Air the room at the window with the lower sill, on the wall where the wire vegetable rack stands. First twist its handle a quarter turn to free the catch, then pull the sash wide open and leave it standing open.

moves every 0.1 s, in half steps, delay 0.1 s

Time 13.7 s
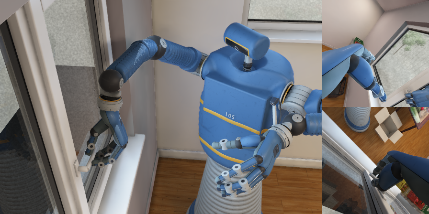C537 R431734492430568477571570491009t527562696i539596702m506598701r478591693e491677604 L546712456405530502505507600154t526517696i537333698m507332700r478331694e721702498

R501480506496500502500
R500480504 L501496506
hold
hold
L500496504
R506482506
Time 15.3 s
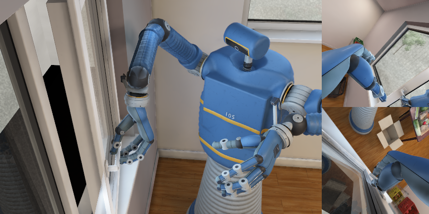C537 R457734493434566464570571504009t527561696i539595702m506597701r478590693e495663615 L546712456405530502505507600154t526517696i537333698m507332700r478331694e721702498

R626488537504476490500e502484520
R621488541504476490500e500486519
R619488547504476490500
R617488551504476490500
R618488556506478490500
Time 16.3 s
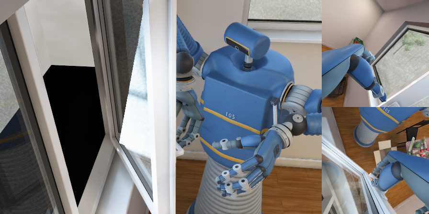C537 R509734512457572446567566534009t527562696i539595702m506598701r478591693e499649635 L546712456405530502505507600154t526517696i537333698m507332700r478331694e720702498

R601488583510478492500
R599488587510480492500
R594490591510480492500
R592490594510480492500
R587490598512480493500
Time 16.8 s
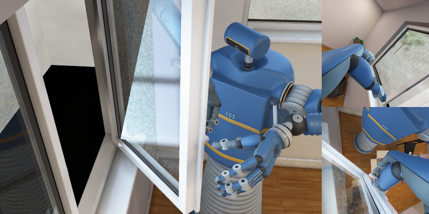C537 R531733528470575442562562548009t527562696i539595702m506598701r478592693e500645645 L546712456405530502505507600154t526517696i537333698m507332700r478331694e720702498

R583490600510480495500
R579490603512480496500
R576490605512480496500
R572492610512480496500
R568492612512480496500
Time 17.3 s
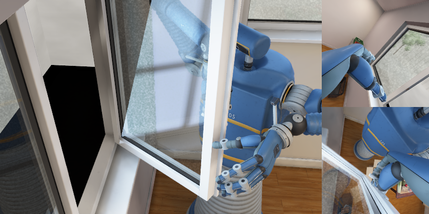C537 R551733551483579440552558563009t527561696i539595702m506598701r478592693e498643657 L546712456405530502505507600154t526517696i537333698m507332700r478331694e720702498

R564492616512480496500e466516509
R557492612514480497500e461522501
R548494604513482499500
R537494590511486498500
R531494579510488499500e486508500
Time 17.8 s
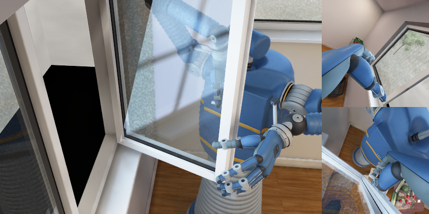C537 R564733573494581442540555573009t526561696i539595702m506598701r478592693e492645664 L546712456405530502505507600154t526517696i537333698m507332700r478331694e720702498

R522494566510492499500e479512489
R517494551510494499500t505529488e479516477
R509494534e483514475
R504496519507502500500
hold
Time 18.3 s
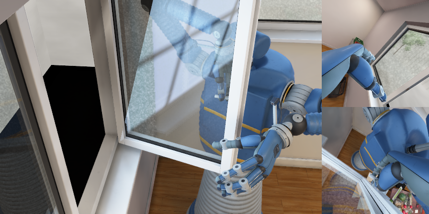C537 R568733583499583444535553577010t526561696i539595702m506597701r478592693e487648665 L546712456405530502505507600154t526517696i537333698m507332700r478331694e720701498

hold
hold
R500498504t503516494i498485495m501493497r500498500
Rt500502500i500499500m500499500r500499500
R498496506t500499500i500502500m500501500r500501500
Rt500498500i501503500m500503500r500503500
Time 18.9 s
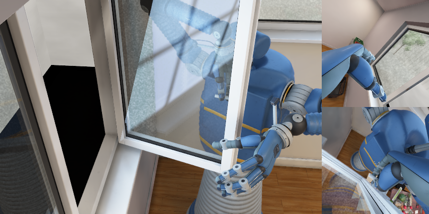C537 R568733583499583445536552578011t526559697i538595702m506597701r478592693e487648664 L546712456405530502505507600154t526517696i537333698m507332700r478331694e720701498

R500496504t500498499i500503499m500504499r500505500
R500494507t501494500i500510499m500506499r500507500
R498488511t501484500i499513498m500510499r500514501
R498480515t500487501i499509498m501507499
R494470517i499503499
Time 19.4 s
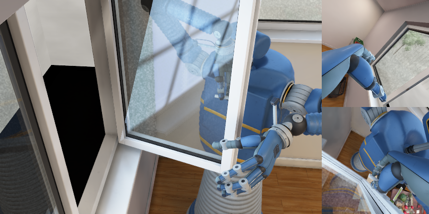C537 R568732584497584446537551578029t527551697i539606701m506605700r478601693e488647664 L546712456405530502505507600154t526517696i537333698m507332700r478331694e720701498

R490460520i499499500
R482450517
R473442516m500499500
R466438512
R461440509
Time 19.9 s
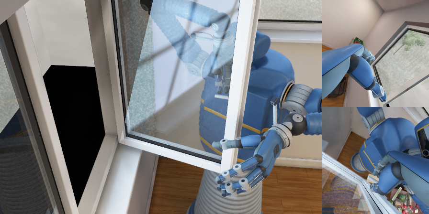C537 R565724587498584446537551578040t526542697i537608700m507608699r478608694e486648669 L546712456405530502505507600154t526517696i537333698m507332700r478331694e720701498

R457442504
R455446500
R461454499
R469464497
R481478500
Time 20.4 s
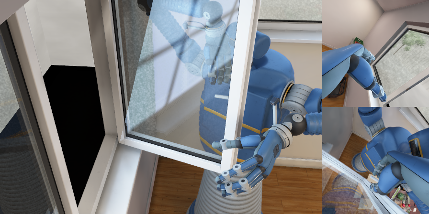C537 R556712587498584446537551578040t526542697i537608700m507608699r478608694e483650673 L546712456405530502505507600154t526517696i537333698m507332700r478331694e720701498

hold
hold
hold
hold
hold
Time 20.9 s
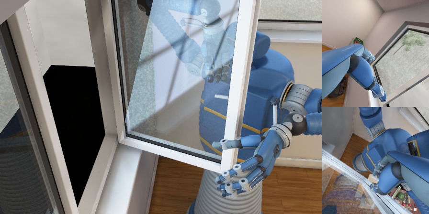C537 R554709586497584446537551578040t526542697i537608700m507608699r478608694e483650673 L546712456405530502505507600154t526517696i537333698m507332700r478331694e720701498

hold
hold
hold
hold
hold
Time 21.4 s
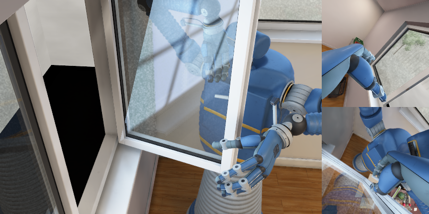C537 R554709586497584446537551578040t526542697i537608700m507608699r478608694e483650673 L546712456405530502505507600154t526517696i537333698m507332700r478331694e720701498

hold
hold
hold
hold
hold
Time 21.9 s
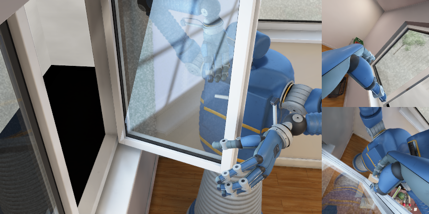C537 R554709586497584446537551578040t526542697i537608700m507608699r478608694e483650673 L546712456405530502505507600154t526517696i537333698m507332700r478331694e720701498

done
